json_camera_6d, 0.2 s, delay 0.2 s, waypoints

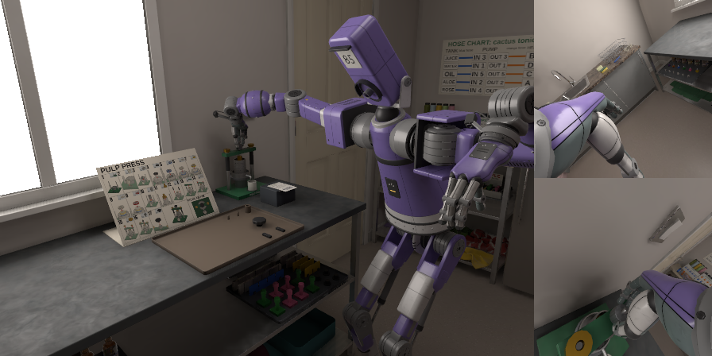R -135 -161 1847, 3 96 29, 27 -29 92, 31, tips 14 24 125, 24 70 125, 6 70 125, -10 42 56. L 379 66 737, 3 96 29, 84 -19 52, 96, tips 15 12 123, 21 -106 124, 4 -106 125, -13 -107 122. Base. Camera 611, -3 -96 -29
{"right": {"position": [-0.135, -0.161, 1.847], "rotation": [-0.963, -0.051, 0.264, 0.267, -0.292, 0.919], "gripper": 0.031, "thumb": [0.014, 0.024, 0.125], "index": [0.024, 0.070, 0.125], "middle": [0.006, 0.070, 0.125], "ring": [-0.010, 0.042, 0.056]}, "left": {"position": [0.379, 0.066, 0.737], "rotation": [-0.548, -0.226, 0.806, 0.836, -0.187, 0.516], "gripper": 0.096, "thumb": [0.015, 0.012, 0.123], "index": [0.021, -0.106, 0.124], "middle": [0.004, -0.106, 0.125], "ring": [-0.013, -0.107, 0.122]}, "base": [0.000, 0.000, 0.000]}

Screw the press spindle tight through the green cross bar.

{"right": {"position": [-0.135, -0.161, 1.847], "rotation": [-0.999, 0.037, -0.020, -0.030, -0.286, 0.958], "gripper": 0.032, "thumb": [0.014, 0.023, 0.125], "index": [0.024, 0.070, 0.125], "middle": [0.006, 0.071, 0.125], "ring": [-0.010, 0.042, 0.057]}, "left": {"position": [0.380, 0.065, 0.737], "rotation": [-0.548, -0.227, 0.805, 0.836, -0.187, 0.516], "gripper": 0.096, "thumb": [0.015, 0.012, 0.123], "index": [0.021, -0.106, 0.124], "middle": [0.004, -0.106, 0.125], "ring": [-0.013, -0.107, 0.122]}, "base": [0.000, 0.000, -0.001]}
